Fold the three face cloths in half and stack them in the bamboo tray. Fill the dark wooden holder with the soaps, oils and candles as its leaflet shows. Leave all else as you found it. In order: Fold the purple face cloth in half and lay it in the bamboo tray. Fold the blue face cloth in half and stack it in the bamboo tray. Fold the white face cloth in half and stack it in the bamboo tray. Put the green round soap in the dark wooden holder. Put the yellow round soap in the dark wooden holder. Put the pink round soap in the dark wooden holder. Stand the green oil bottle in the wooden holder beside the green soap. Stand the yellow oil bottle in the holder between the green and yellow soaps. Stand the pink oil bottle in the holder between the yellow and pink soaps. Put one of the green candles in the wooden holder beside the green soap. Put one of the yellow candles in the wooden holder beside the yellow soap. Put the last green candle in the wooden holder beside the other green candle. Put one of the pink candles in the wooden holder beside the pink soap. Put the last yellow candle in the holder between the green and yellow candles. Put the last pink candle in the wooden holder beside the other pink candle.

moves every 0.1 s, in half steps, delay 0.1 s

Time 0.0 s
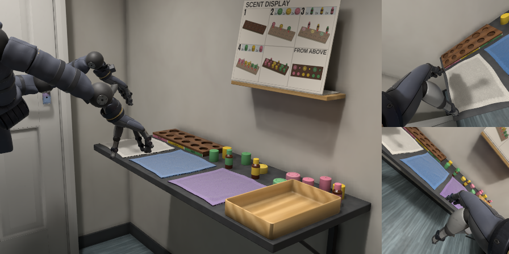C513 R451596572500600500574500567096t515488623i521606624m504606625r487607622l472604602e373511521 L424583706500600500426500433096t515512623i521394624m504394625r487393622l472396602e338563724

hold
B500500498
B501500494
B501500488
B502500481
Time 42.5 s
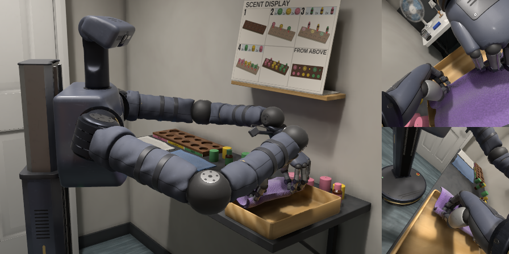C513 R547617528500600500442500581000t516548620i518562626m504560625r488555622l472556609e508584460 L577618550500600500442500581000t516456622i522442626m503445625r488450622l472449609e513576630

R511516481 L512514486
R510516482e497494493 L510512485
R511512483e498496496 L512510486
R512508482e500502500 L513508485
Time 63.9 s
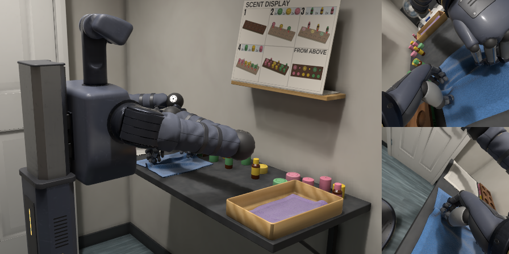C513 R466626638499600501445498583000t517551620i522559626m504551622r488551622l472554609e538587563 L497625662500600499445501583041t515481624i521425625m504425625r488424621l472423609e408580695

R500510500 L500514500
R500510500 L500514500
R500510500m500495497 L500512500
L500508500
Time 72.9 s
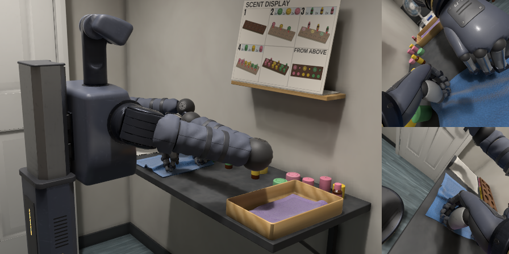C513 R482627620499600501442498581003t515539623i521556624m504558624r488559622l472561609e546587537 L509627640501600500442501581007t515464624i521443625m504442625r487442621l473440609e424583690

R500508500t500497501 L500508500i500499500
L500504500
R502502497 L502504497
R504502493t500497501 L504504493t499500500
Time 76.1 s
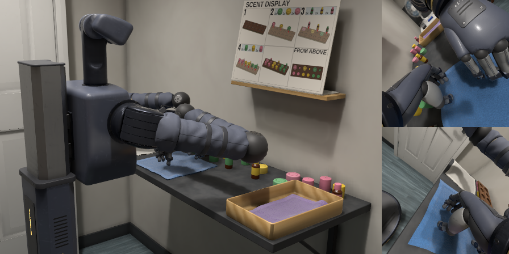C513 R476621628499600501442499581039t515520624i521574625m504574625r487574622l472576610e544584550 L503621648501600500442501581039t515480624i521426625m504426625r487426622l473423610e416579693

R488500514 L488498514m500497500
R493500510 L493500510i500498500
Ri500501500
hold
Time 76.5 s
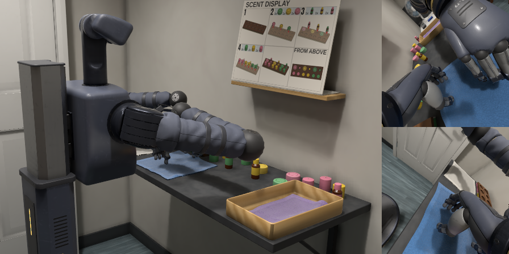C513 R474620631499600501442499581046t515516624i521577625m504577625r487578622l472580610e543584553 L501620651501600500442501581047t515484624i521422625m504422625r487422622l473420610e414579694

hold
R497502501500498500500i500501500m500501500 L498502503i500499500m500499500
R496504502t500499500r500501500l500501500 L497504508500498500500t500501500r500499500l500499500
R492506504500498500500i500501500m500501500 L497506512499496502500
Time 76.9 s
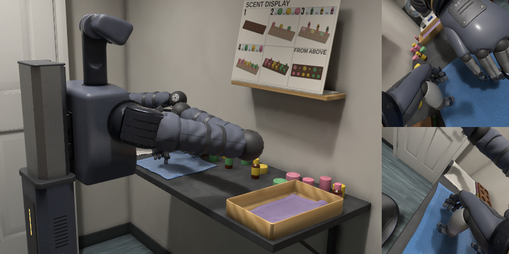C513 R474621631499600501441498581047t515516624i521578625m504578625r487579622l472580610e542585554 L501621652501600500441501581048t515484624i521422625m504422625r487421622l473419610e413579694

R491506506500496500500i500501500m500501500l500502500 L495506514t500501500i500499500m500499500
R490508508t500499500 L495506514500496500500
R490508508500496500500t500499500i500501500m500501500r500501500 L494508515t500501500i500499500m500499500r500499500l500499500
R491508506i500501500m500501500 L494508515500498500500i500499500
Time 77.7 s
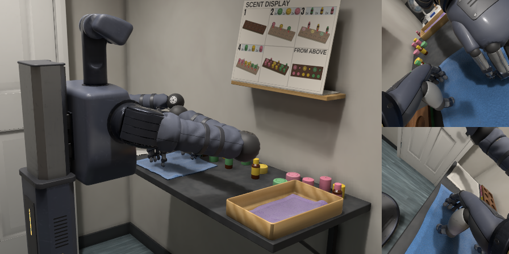C513 R470625634499600501438499578051t515514624i521580625m504580625r487581622l472582610e540587557 L499625657500600499438501578052t515487624i521420625m504420625r487420622l472418610e410580694

R499510502 L500510500
R498510499e499498502 L500510500
R498510499 L500510500
R500510500 L500512500
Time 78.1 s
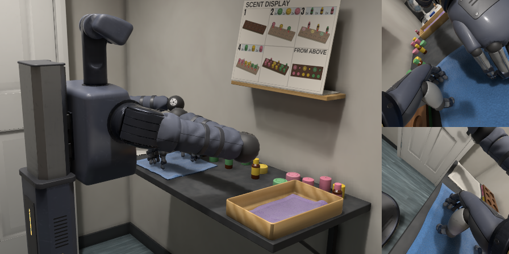C513 R470627634499600501438499578051t515514624i521580625m504580625r487581622l472582610e540587557 L499627658500600499438501578052t515487624i521420625m504420625r487420622l472418610e410581694

R500510500 L498510499
R500508500 L498508499
R500506500 L500506500
hold
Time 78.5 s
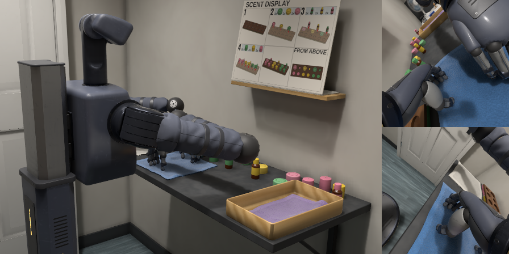C513 R470628634499600501438499578052t515513624i521580625m504580625r487581622l472582610e540588557 L499628657501600500438501578052t514487624i521420625m504420625r487420622l472418610e409582694

hold
Rt500501500r500497500l500498500 Lt501499500r500502500l500502500
Rt501506500i500497500m500499500r500494500l500495500 Lt501494500i500503500m500501500r500506500l500506500
Rt501510500i500495500m500498500 Lt501490500i500505500m500502500
Rt501512499i500494500m500497500 Lt501488499i500506500m500503500
Rt501514498i500494499m500496499r500498500l500498500 Lt501487498i500507499m500504499
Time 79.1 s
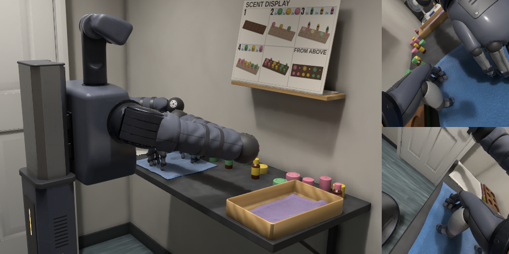C513 R470628634499600501438499578047t515516624i521577625m504580625r487575622l472578610e540588557 L499628657501600500438501578048t515484624i521422625m504421625r487425622l472423610e409582694

Rt501511499m500495500r500497500l500497500 Lt501489498i500506499m500505499r500502500l500503500
Rt500506500l500497500 Lt501494499r500503500
Rt500501500i500499500m500498500r500499500l500499500 Lt500499500i500502500m500502500r500501500l500501500
Rt500497500i500501501m500499500r500502500l500502500 Lt500504501i500500501m500501501r500498500l500498500
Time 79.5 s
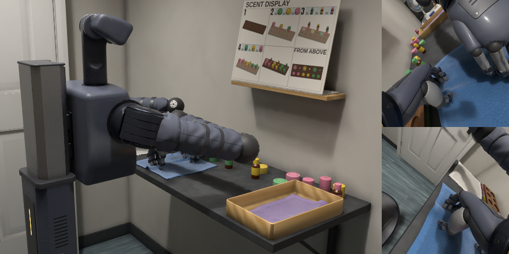C513 R470628634499600501438499578035t515524624i521573624m504576625r487572622l472575610e540588557 L500628657501600499438501578034t515475623i521426625m504424624r487428622l472426610e410582694

Rt500494500i500502501r500503500l500503500 Lt500507502i500499501m500500501r500496500l500496500
Rt500495501i500501501m500498501r500502500l500502500 Lt500506501m500501500r500498500l500498499
Rt499495501 Lt500506501m500501500
Rt499497501i500499500m500497500r500499500l500498500 Lt500503501i500501500m500503501r500502500l500502500
Rt500504500i500497500r500494500l500494500
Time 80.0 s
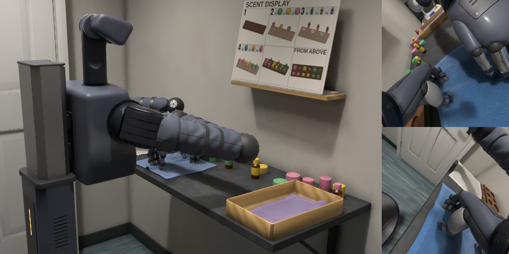C513 R470628634499600501438498578037t515522624i521573625m504575626r487575622l472577610e540588557 L500628657501600499438501578038t515478624i521426626m504425625r487425622l472423609e410582694

R501506498498500499500t501510499i500494499m500497499 Lt500498500i500503500m500501500r500506500l500506500
Rm500497499r500495500l500495500 Lt500493499i500506499m500502499r500506500l500506500
Rt500507499r500497500 Li500505499
R500504500t500504499r500497500l501497500 Lt500495499i500504499
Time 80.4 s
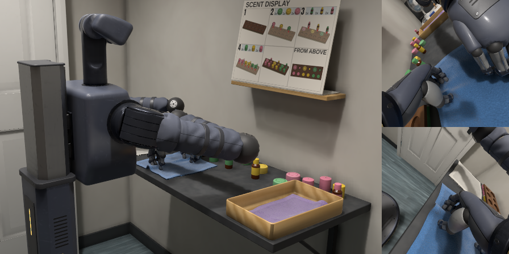C513 R470628634500600501438499578031t515525624i521570625m504573625r487569622l472571610e540588557 L500628657501600499438501578035t515477624i521429625m504426625r487431622l472429609e410582694

Rt500503499i500499500r500499500l501499500 Lr500502500l500501500
Rt499500500i500501500m500499500r500502500l500501500 Lt500498500
Rt500497501i500502501m500498501r500504500l500504500 Lt500494499i500503500m500503500
Rt500497501 Lt501489498i500506499m500504499
Rt500501500i500500501m500500501r500497500l500498500 Lt502482495i500510498m500506499l500501500
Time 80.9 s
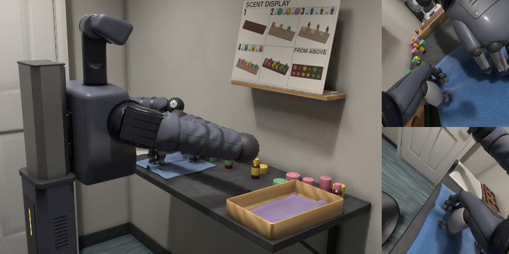C513 R470628634500600501438499578031t515525624i521570625m504572625r487570622l472572610e540588557 L499628657501600499438501578028t515472623i521431625m504427625r487433622l472431609e409582694

Rt500510498i500495499m500498499r500495500l500495500 Lm500506499r500501500l500502500
Rt501517496i500492498m500496498 Lt501490497i500508498m500505499r500502500l500503500
Rt501517496i499491498m500495499 Lt500497500i500504500r500503500l500503500
Rt502517495i499490498m500494499r500498500l500498500 Lt500499501m500503500r500503500l500503500
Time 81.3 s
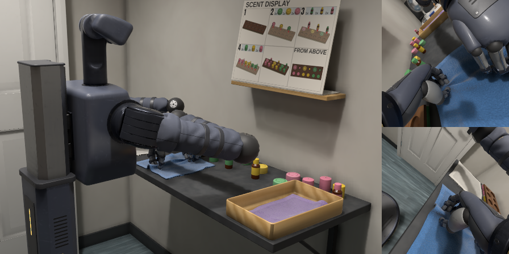C513 R470628634499600501438499578014t516538621i521564624m504569624r487566622l472567610e540588557 L499628657501600499438501578010t517460620i521438624m504432624r487435622l472433609e409582694

Rt501509497i500493498r500498500 Lt499501501i499502500r500503500
Rm500496500r500497500l500497500 Lt499500500i500503499m500503500r500503500l501503500
Rt500500501i500496499r500497500l500497500 Lt499502501i500502500r500503500
Li500502500
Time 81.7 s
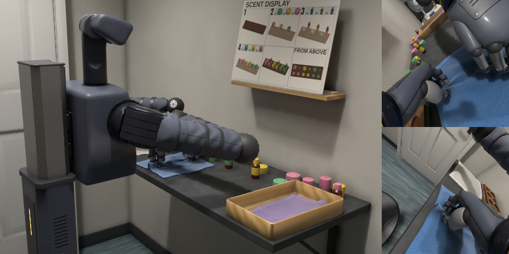C513 R470628634499600501438499578006t517543620i521562624m504566624r487563622l472565610e540588557 L499628657501600499438501578009t516461621i521439624m504434624r487438622l472436609e409582694

Rt500499501r500498500l500498500 Lt500500501l500501500
Rt500502499i500495499m500497499r500498500l500498500 Lt500494499i500505499m500503500l500501500
Rt500502499i500496499 Lt500494498i500506499r500501500l500502500
Rt500501500 Lt500496499i500505499r500502500
Rt500499501i500497500m500499500 Lt500499500l500502500
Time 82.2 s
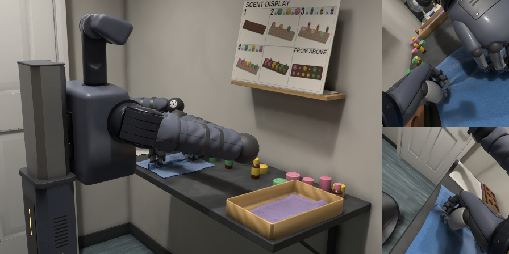C513 R470628634499600501438499578006t516542621i521561624m504564624r487560622l472562610e540588557 L500628657501600499438501578007t516460622i521440625m504437624r487441622l473439609e410582694

Ri500498500 Lt500501500i500503499r500502500l500502500
Rt500498501r500499500l500499500 Lt499502501i500502500
Rt499497501r500498500 Lt499503501i500501500m500500501
Rt499499500m500499500 Lt499503501
Lt499504501i499500500r500498500l500498500
Rt500505499i500495499m500497500 Lr501500500l500499500
Rt501512496i500491497m500495499 Lt500499500i500502500m500501500r500501500l500501500
Rt501513495 Lt501494499i500504499
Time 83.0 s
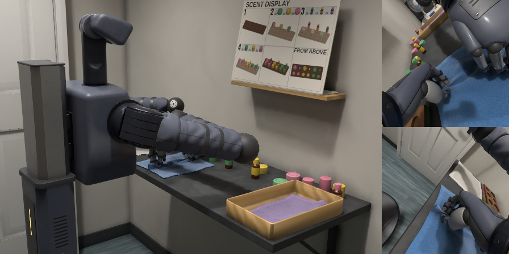C513 R470628634499600501438499578004t516542622i521560625m504562624r487558622l472561610e540588557 L500628657501600499438501578009t515463623i521440625m504437625r488442622l473440609e410582694

Rt501510496r500499500l500498500 Lt501492498i500505498m500502499
Rt501510496i499490497m500497499 Lt501487495i500508497m500504498r500501500
Lt501488496
Rt501511495 Lt501486494i500510497m501504499
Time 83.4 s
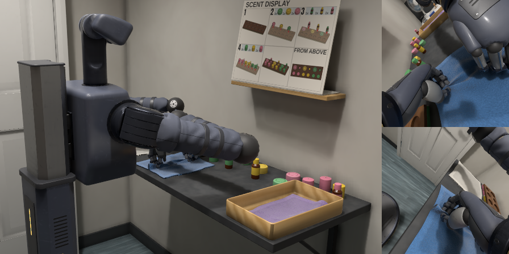C513 R470628634499600501438499578002t516543621i521560625m504560624r487557622l472559610e540588557 L500628657501600499438501578004t516459622i521441625m504440624r487443622l473441609e410582694

Rt501512495m501497499r500499500 Lt501486494
Li499510497l500501500
Ri500489496 L498502499t501486495m500504499r500501500
Rm500497499l501499500
Rt501512495 Li499511497
Lt502486494i499512496m500505498r500501500l500501500
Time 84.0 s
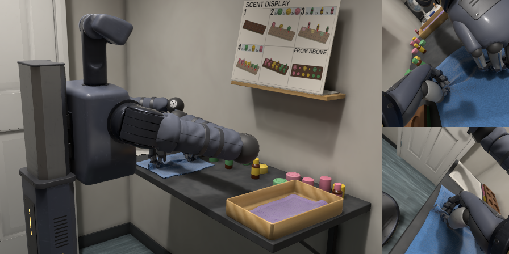C513 R470628634499600501438499578001t516543622i521560625m504559624r487557622l473558610e540588557 L499628657501600499438501578003t515458622i520441625m504440625r487445622l472443609e409582694

R501502498i499489497
Rr500499500 Lt502485494i500512496r500502500l500501500
Ll500501500
Rt501513495m500497499
Ri499488496l500499500
hold
Rm500496499r500499500
hold
R502502501
Rt502514494
Rl500499500
R502500501 L500502500
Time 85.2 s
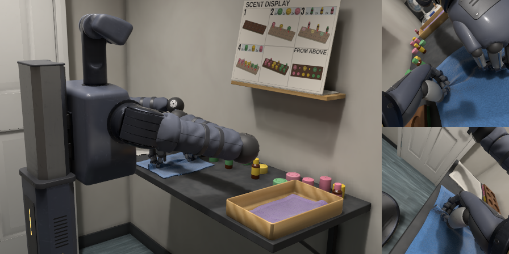C513 R470628634499600501438499578001t516543622i521560625m504559624r487555622l473557610e540588557 L500628657501600499438501578002t516458623i521441625m504440625r487446622l472444609e410582694

R502496501 L500498500
R500492500i500487496 L497494501
R500490500 L498492499m500505498l500501500
R500488500r500499500 L500488500e501486503
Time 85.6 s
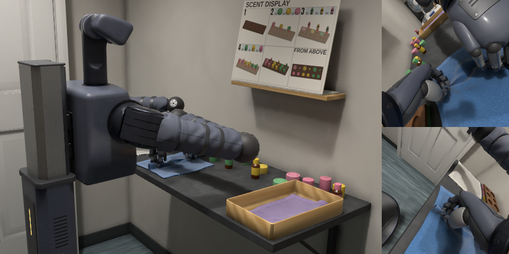C513 R470627634499600501438499578001t516543622i521559626m504558624r487555622l473556610e540587557 L499627657500600499438501578002t516458623i521441626m504441625r487446622l472444609e409582694

R500486500m500496499 L500486500e501486503
R500484500 L500486500t502484493
R498484499t501515494 L500486500
R498484499r500499500l500499500 L500482500i499512495
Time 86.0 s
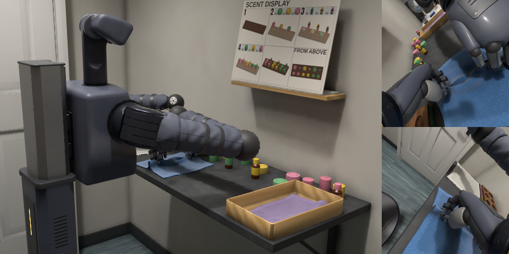C513 R470624634499600501438499578000t516543622i522559626m504558625r487554622l473556610e540586558 L499624657500600499438501578002t516458623i521441626m504441624r487446622l472445609e410580694

R500484500i499487495 L500482500
R500480500 L500480500
R501476498m501496498 L501476498i499512496
R499472497 L499472497
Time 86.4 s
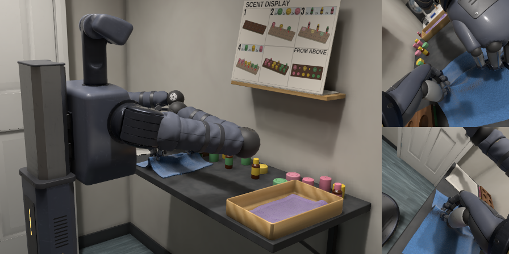C513 R470619634499600501438499578000t516543622i522559626m504558625r487553622l473555610e541583559 L499619657500600499438501578002t516458623i521441625m504441624r487446622l472445609e410578695

R499468497 L499468494
R499462494 L499462494
R499458494 L499458494
R499458494 L501456496
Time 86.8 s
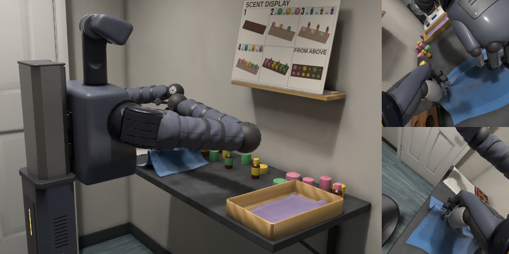C513 R470613633499600501438499578000t516543622i522559626m505558625r487553622l473555610e541580559 L499613657500600499438501578002t516458623i521442626m504441624r487446622l472445609e410576695

R499454494 L499454494
R500452493 L499454494
R500452493 L500450493e506470502
R497452493e502466504 L500452493e507472500
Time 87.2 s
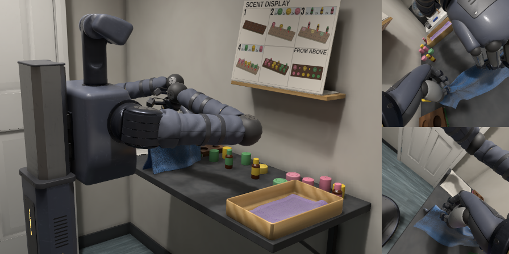C513 R470602632500600501438499578000t516543622i522559626m505558625r487553622l473555610e542574560 L499603655500600499438501578002t516458623i521442626m504441624r487446622l472445609e411572695

R497452493 L500452493
R499454494 L498454492
R500458493 L499456494
R500460493 L501460496
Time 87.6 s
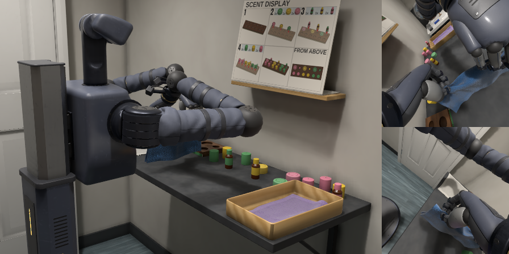C513 R469591630500600501438499578000t516543622i522559626m505558625r487553622l473555610e542566561 L499591654500600499438501578002t516458623i521442626m504441624r487446622l472445609e413566695

R499462494 L499464494
R499468494 L499468494
R499472497 L499472494
R499478497 L501476496
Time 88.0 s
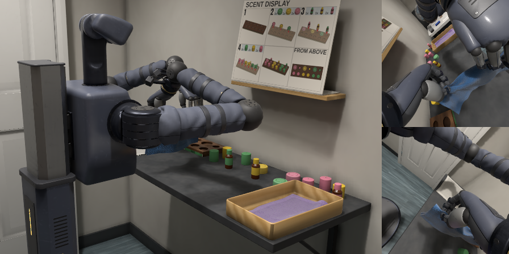C513 R469585629500600501438499578000t516543622i522559626m505558625r487553622l473555610e542563561 L499585653500600499438501578002t516458623i521442626m504441624r487446622l472445609e415563695

R499484497 L499484497
L500492500
R500498500
hold
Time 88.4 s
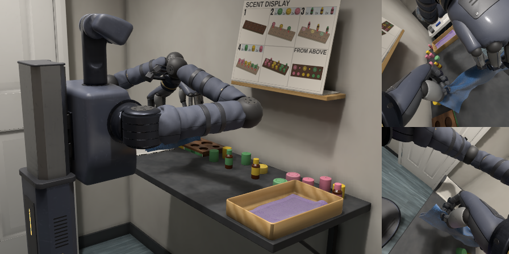C513 R469582629499600501438499578000t516543622i522559626m505558625r487553622l473555610e542561561 L499582652500600499438501578002t516458623i521442626m504441624r487446622l472445609e416562695

hold
hold
hold
hold
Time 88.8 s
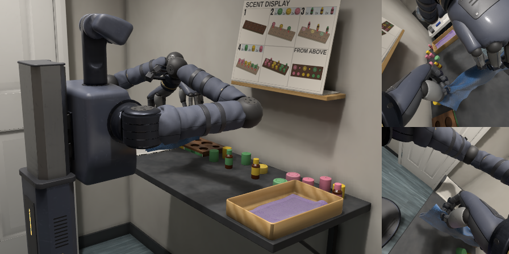C513 R469582629500600501438499578000t516543622i522559626m505558625r487553622l473555610e542561561 L499582652500600499438501578002t516458623i521442626m504441624r487446622l472445609e416562695

hold
hold
hold
hold
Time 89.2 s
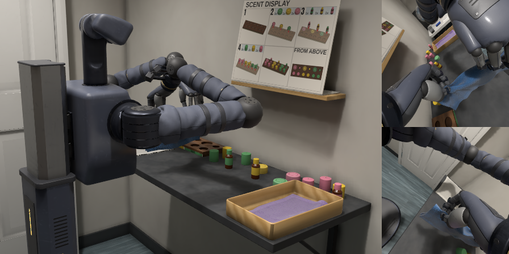C513 R469582629499600501438499578000t516543622i522559626m505558625r487553622l473555610e542561561 L499582652500600499438501578002t516458623i521442626m504441624r487446622l472445609e416562695

hold
hold
hold
hold
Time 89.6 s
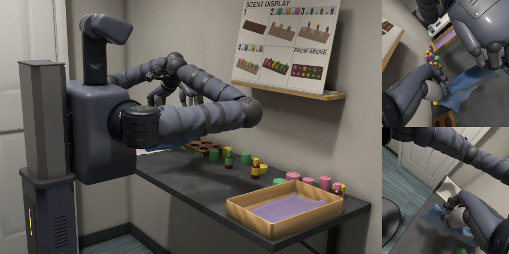C513 R469582629499600501438499578000t516543622i522559626m505558625r487553622l473555610e542561561 L499582652500600499438501578002t516458623i521442626m504441624r487446622l472445609e416562695

hold
hold
hold
hold
